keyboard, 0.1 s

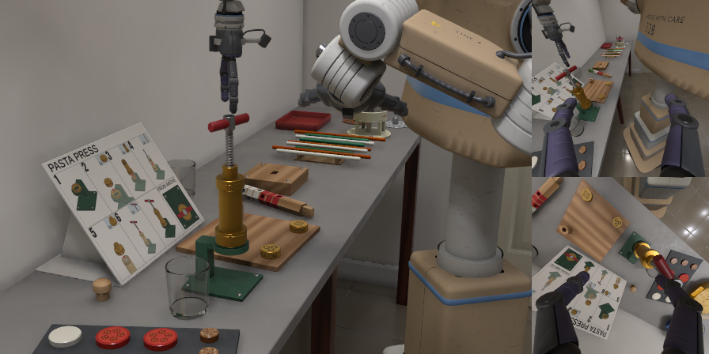R -78 301 1434, -2 100 -1, 20 0 -98, 98, tips 0 -54 146, 0 60 146. L 130 224 1027, 14 38 92, 98 6 -17, 126, tips 0 75 146, 0 -74 147. Base. Camera 1583, 0 31 95, 100 0 0

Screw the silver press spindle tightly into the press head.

R> r8 k1 j4 x3 index 0 -4 1
